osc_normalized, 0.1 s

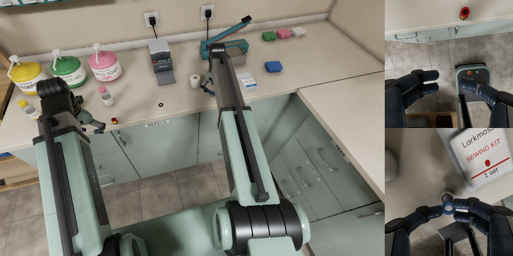R 686 -303 28, -1 -2 -100, -45 -89 2, 14, tips 0 -17 130, 12 13 130, -12 14 130. L 510 254 133, 9 3 -100, -16 -99 -5, 30, tips 0 24 129, 12 -23 130, -12 -23 131. Camera 29 -18 746, 54 -14 -83, -26 -97 0

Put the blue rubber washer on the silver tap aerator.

[0.009, -0.002, -0.019, 0.000, 0.000, 0.000, 1.00, 0.000, 0.000, 0.000, 0.000, 0.000, 0.000, 0.000, 0.000, 0.000, 0.000, 0.000, 0.000, 0.000, 0.000, 0.000, 0.52, 0.000, 0.000, 0.000, 0.000, 0.000, 0.000, 0.000, 0.000, 0.000]
